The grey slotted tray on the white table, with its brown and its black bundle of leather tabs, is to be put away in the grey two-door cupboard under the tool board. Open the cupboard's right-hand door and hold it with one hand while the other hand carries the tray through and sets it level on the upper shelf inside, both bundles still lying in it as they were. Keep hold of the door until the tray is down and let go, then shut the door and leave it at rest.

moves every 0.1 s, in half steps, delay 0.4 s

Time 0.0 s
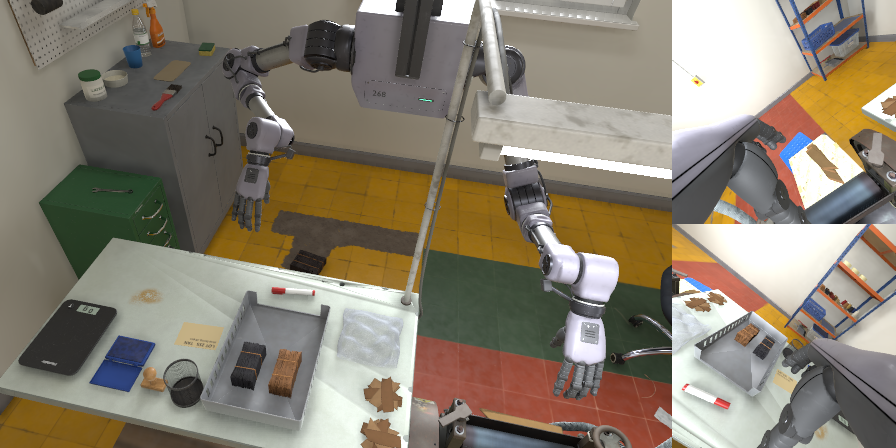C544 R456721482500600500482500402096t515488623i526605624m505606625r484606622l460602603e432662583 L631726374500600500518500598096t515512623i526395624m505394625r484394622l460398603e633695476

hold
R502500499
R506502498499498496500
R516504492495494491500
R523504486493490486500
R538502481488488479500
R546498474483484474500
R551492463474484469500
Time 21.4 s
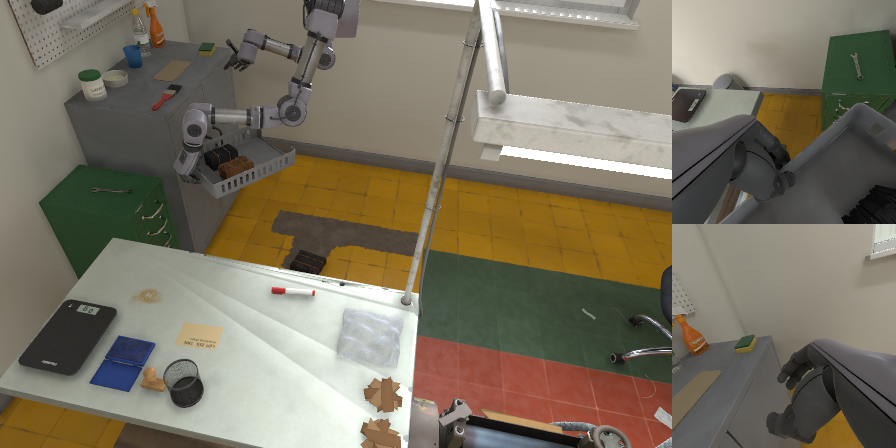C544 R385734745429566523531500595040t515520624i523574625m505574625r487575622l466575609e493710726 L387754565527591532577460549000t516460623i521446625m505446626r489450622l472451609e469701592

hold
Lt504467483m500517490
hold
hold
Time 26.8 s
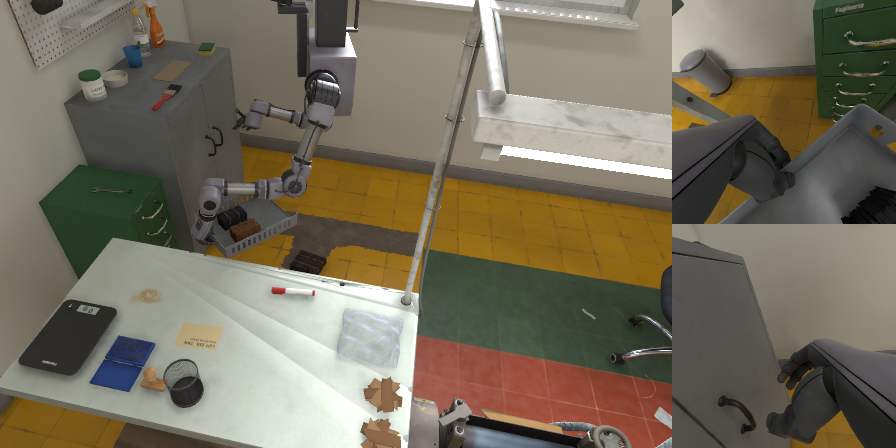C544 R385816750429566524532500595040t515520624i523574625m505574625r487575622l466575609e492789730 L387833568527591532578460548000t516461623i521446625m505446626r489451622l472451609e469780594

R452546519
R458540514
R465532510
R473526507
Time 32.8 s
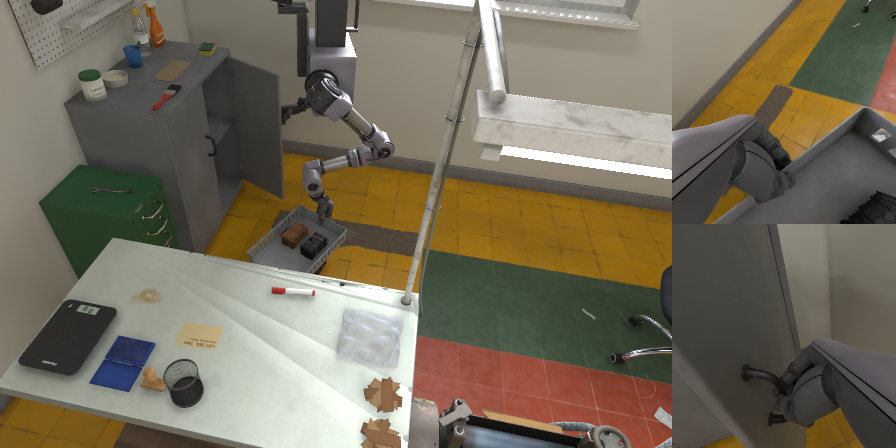C544 R434838804453567443423500563001t515540623i521552625m505559625r489550621l471551610e517738806 L500846611486593466436465431000t515461624i521447625m505447625r489450621l472451609e556764640

R510502558498478501500 L516498484496532506500
R506502547498482501500 L511496483496526506500
R504502535500486500500 L508496487493520509500
R502502523500490500500 L503496490494514508500
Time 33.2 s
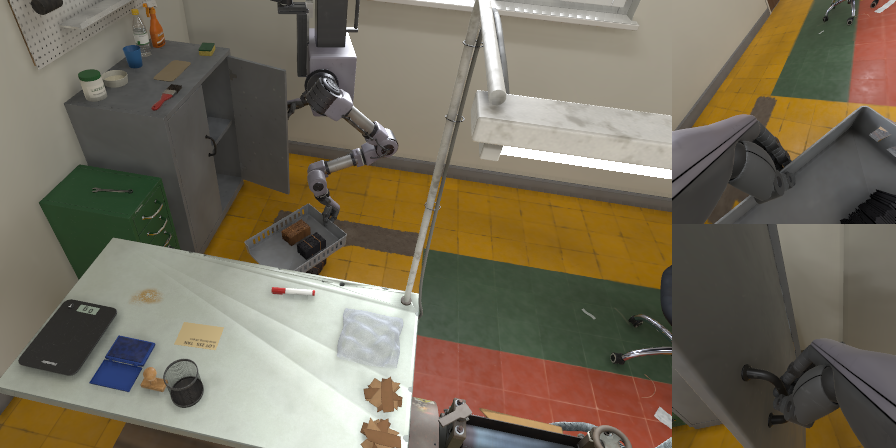C544 R439838816463567436413500550000t515540623i521552625m505558625r489550621l471551610e515745803 L505846609479593471422466448000t515461624i521447625m505447625r489450621l472451609e559760640

R502502512498494501500 L502496495
hold
L501496496494500508500
L501496497493500509500
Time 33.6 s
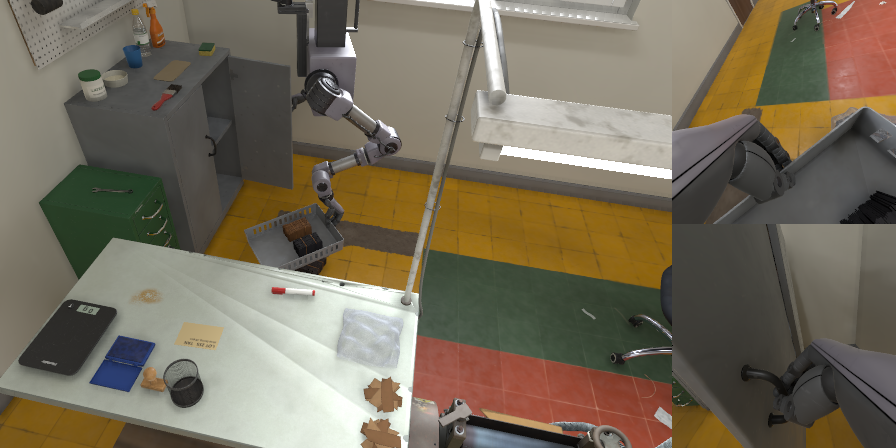C544 R441838826473567431407500537000t515540623i521552625m505559625r489550621l471551610e505754801 L507847606472593475413464465000t515461624i521447625m505446625r489450621l472451609e562757639

L502496499494500508500
L500496500496500508500
L501496497496500508500
L501496497496500508500
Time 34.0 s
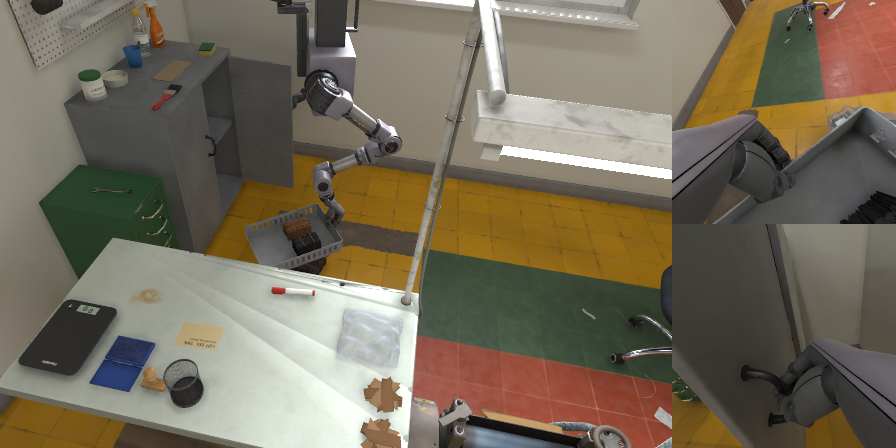C544 R441838828475567430406501534000t515540623i521552625m505559625r489550621l471551610e501757800 L507847606470592475413463468000t515461624i521447625m505447625r489450621l472451609e562756639

L501496497496500508500
hold
hold
Lm500521486
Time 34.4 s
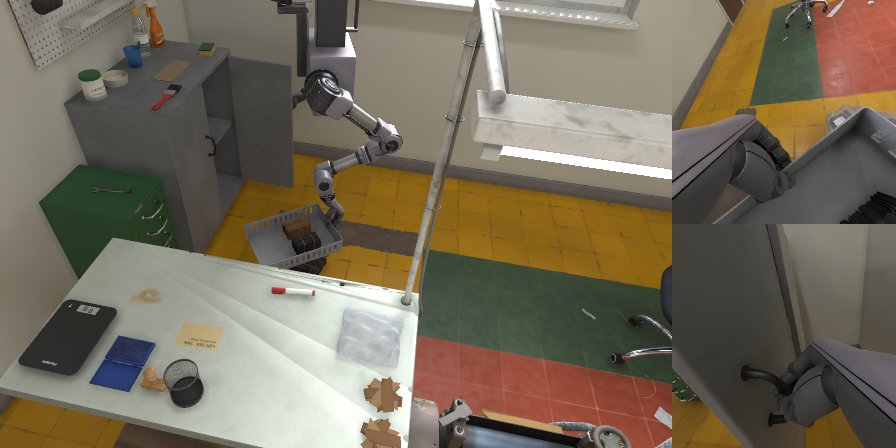C544 R441838829475567430406501534000t515540623i521552625m505559625r489550621l471551610e501757800 L507847606469592474413462468000t515461624i521447625m505447625r489450621l472451609e562756640

hold
L501496497
L501496496
hold
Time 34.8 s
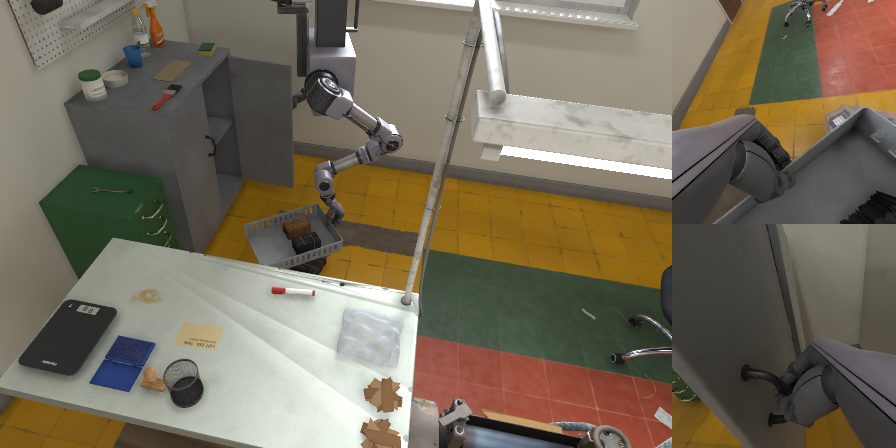C544 R441838829475567430406501534000t515540623i521552625m505559625r489550621l471551610e501757800 L507847606468591474413461469000t515461624i521447625m505447625r489450621l472451609e563755640

hold
Rt506532483i498478489m500489495r500500501
hold
R498502494
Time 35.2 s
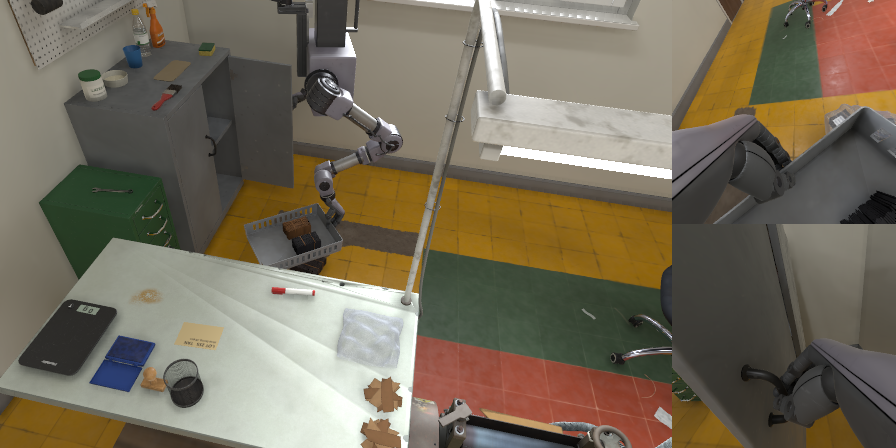C544 R441838829475567430406501534000t515540623i521552625m505559625r489550621l471551610e501757800 L507847606468591474414461468000t515461624i521447625m505447625r489450621l472451609e563755640

R497502492 B500500499
R495502491501498502500 B500499497
R492502488 L501496497 B500498496
R488500485498498501500 B500498494
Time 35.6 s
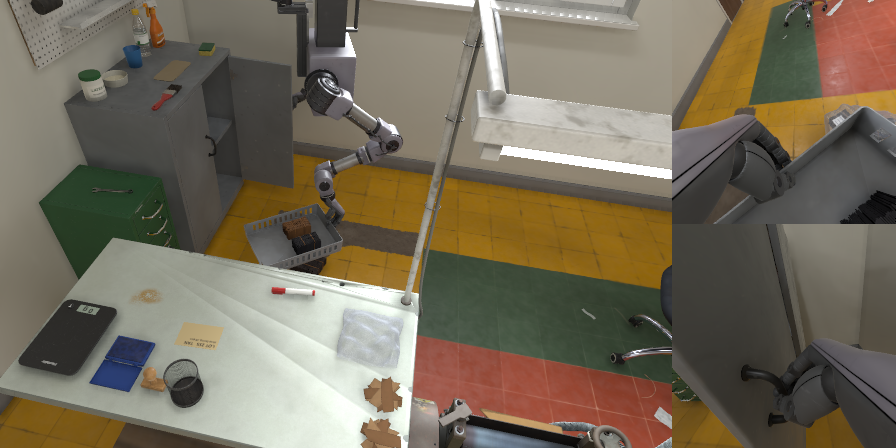C544 R441838829475567430406501534001t515540623i521552625m505559625r489550621l471551610e501757800 L507847606468591474414461468000t515461624i521447625m505447625r489450621l472451609e563755640

R486500484498498501500 B500497493
R481502483498496501500 B500497491
R481500481499496503500 B500496490
R478500478499496503500 L500496500496500508500 B500495488
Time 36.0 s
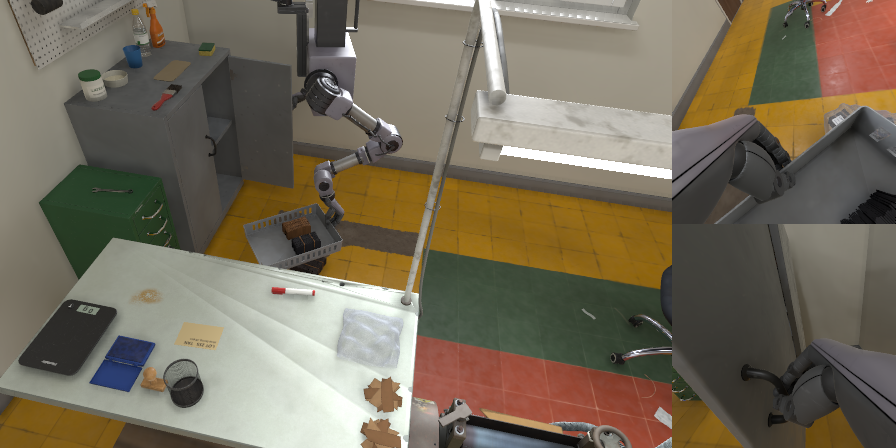C544 R441838828475567430406500534000t515540623i521552625m505558625r489549621l471551610e502756801 L506847606468591474413461469000t515461624i521447625m505447625r489450621l472451609e562755640

R474502475498496501500 B500495487
R473500478498496501500 B500495487
R472500474498494501500 B499495486
R469502471498494501500t504530484i498479489 B499494485
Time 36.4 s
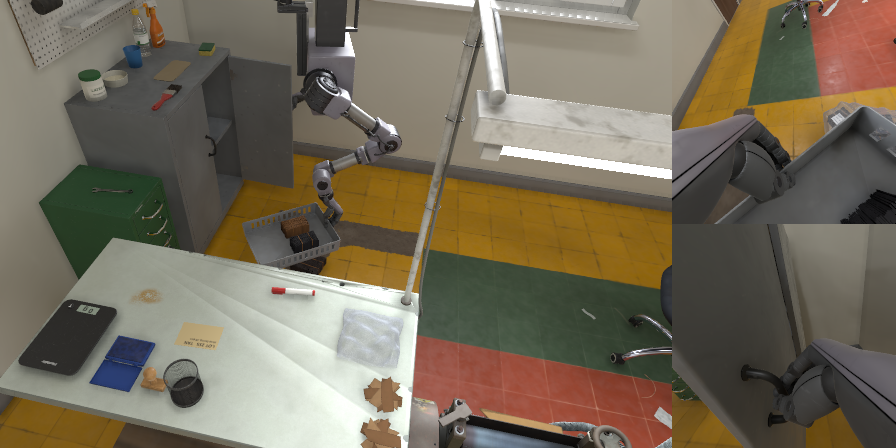C544 R441838828475567430406500534000t515540623i521552625m505558625r489550621l471551610e505756802 L504847607467591475413461471000t515461624i521447625m505447625r489450621l472451609e561755639

R469500471500494500500t502523490i499483492m500492497 B500493483
R469500473500494500500t503527487i498481490m500491496 B500493483
R467502471498492501500t504530484i498479489m500490495 B500493483
R466502469498492501500 B499493482
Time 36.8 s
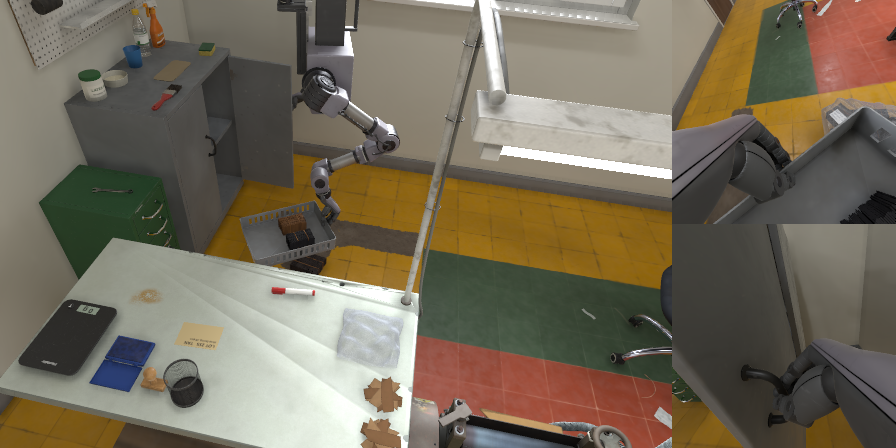C544 R441838828475567430406500534000t516540623i521552625m505558625r489549621l471551610e509756805 L501846609466591476412460475000t515461624i521447625m505447625r489450621l472451609e560755640

R468500469498494501500t503524489i499483492m500492497 B499493482
R468500469498494501500t503527487i498481491m500491497 B500493481
R468500469498494501500t504530484i498479489m500489495 B500493482
R468502469498492501500t504532483i498477488 B500493482
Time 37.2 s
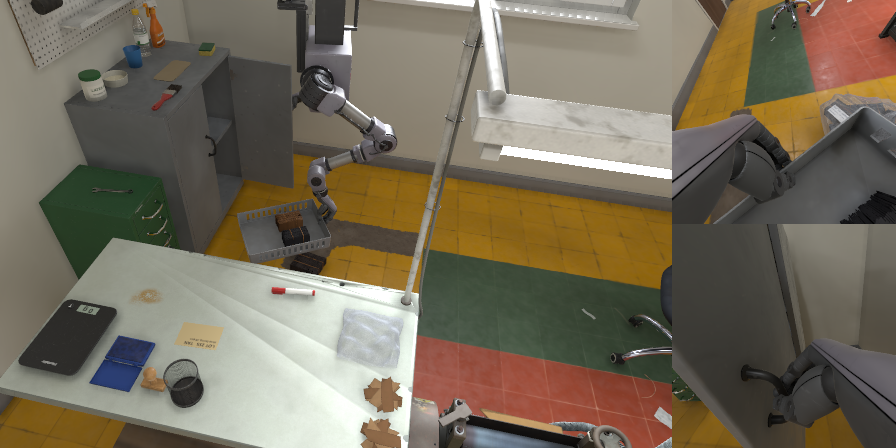C544 R441838828475567430406500534001t515539623i521552625m505558624r489549621l471551610e513757807 L497847612465591478411460479000t515461624i521447625m505447625r489450621l472451609e557755639

R469500471498492501500 B499493482
R469500471498494501500 B500493482
R471500472498494501500 B500494483
R474500473498494501500 B500494484
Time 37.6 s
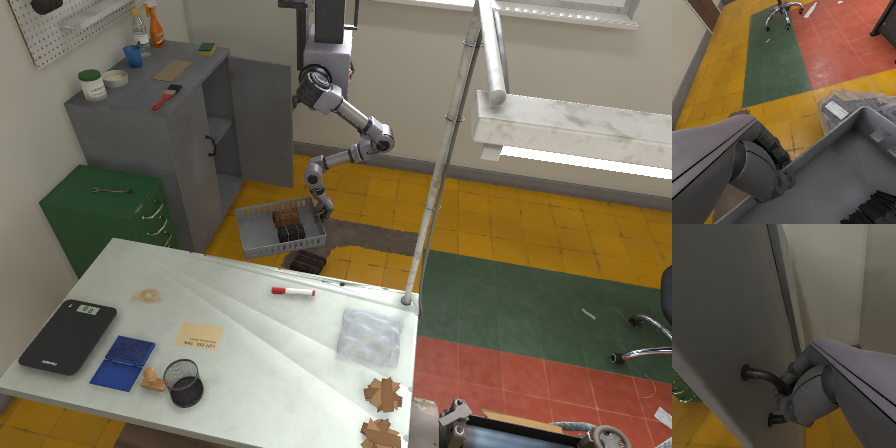C544 R441838828474567430406500535001t515540623i521552625m505559625r489550621l471551610e518758808 L494846614464591479410460483000t515461624i521447625m505447625r489450621l472451609e555755639

R474500473498494501500 B499494484
R476500474498494501500 B499494485
R480500477498494501500 B500495486
R482500479498496501500 B500495487
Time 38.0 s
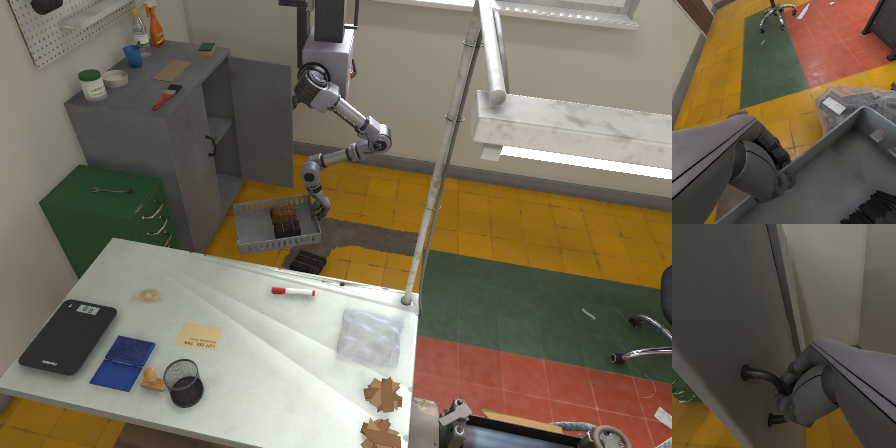C544 R441838828474567430406500535000t515540623i521552625m505559625r489550621l471551610e521761809 L490846618463591482409460489000t515461624i521447625m505447625r489450621l472451609e552755639

R485500480498496501500 B500495488
R488500483498496501500 B500496490
R491500486 B500497492
R493500486498498501500t504531484 B500497492
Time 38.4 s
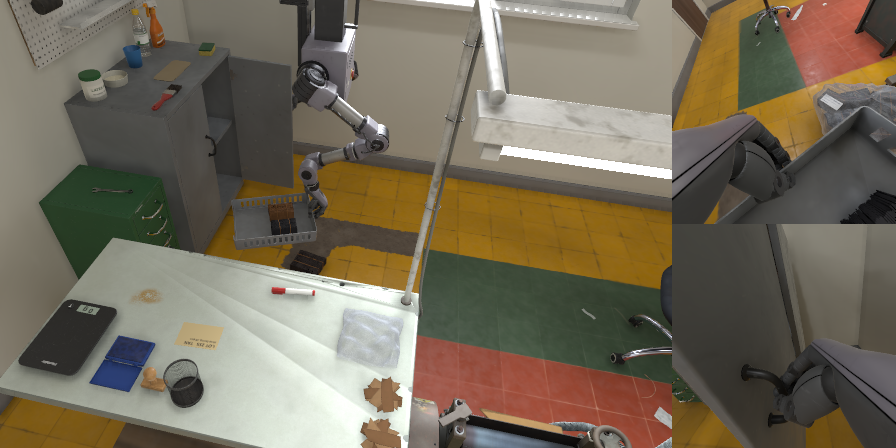C544 R441838828474567430406500535000t515540623i521552625m505559625r489550621l471551610e524763810 L487846621462591483409460493000t515461624i521447625m505447625r489450621l472451609e550755639

R496500489498498501500 B500498494
R499500492 B500498495
R502500495497498499500
hold
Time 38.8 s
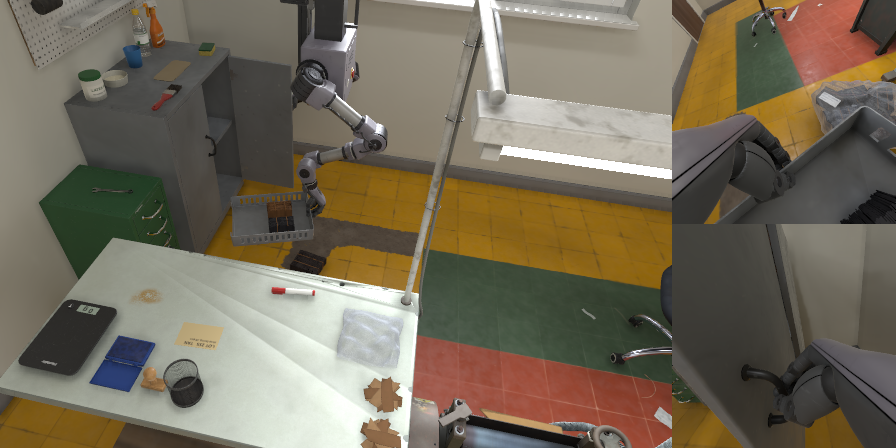C544 R441838829474567431406500535000t515540623i521552625m505559625r489550621l471551610e526764810 L485846623461591484408460496000t515461624i521447625m505447625r489450621l472451609e549755640

R506500498 B500500499
R502502495 B500499498
R499502492498498501500 B500499496
R497500491 B499498495
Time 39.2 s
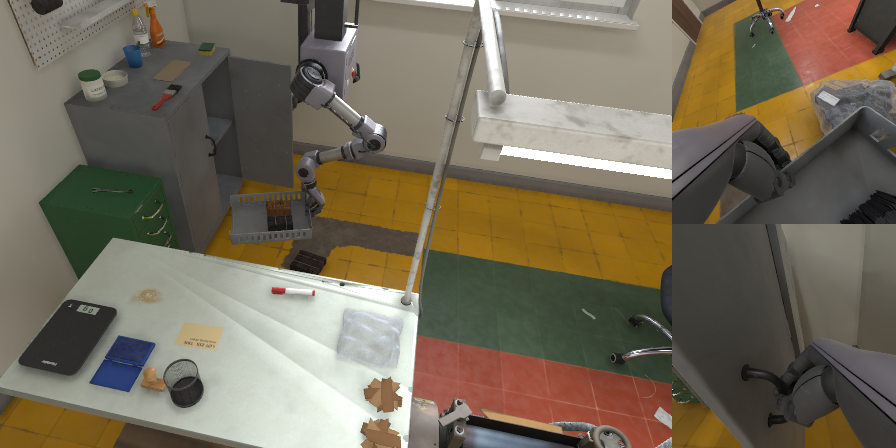C544 R441838828474567431406500535000t515540623i521552625m505559625r489550622l471551610e526765810 L484846624461591485408460497000t515461624i521447625m505447625r489450621l472451609e548755640

R494500487498498501500 B499497493
R490500484498496501500 B500496491
R488500485498496501500 B500496490
R485500482498496501500t503530484 B500496488
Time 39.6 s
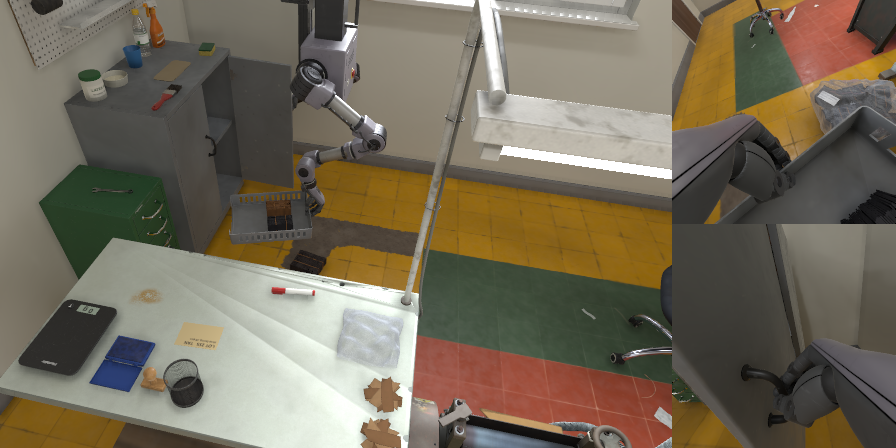C544 R441838828474567431406500535000t515540623i521552625m505559625r489550621l471551610e526765810 L484846624461591485408460497000t515461624i521447625m505447625r489450621l472451609e548755640

R482500479498496501500 B500495487
R479500476498494501500 B500494485
R476500474498494501500 B500494484
R475500471497492499500 Lt504468485r500504498 B499493483
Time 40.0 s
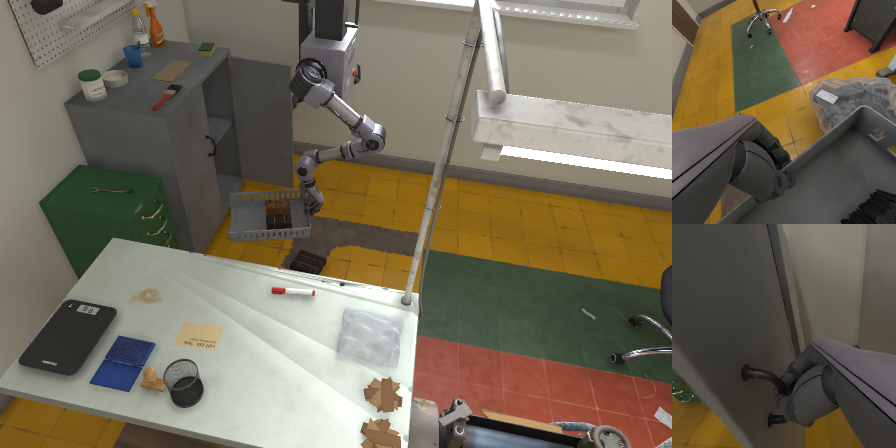C544 R441838828474567431406500535000t515540623i521552625m505559625r489550621l471551610e528767810 L482846626461591486408460500000t515461624i521447625m505447625r489450621l472451609e547755640

R472500467497492499500 B499493482
R472500467498492501500 B500493481
R469502466498492501500 B500492479
R467500465498492501500 B500491478
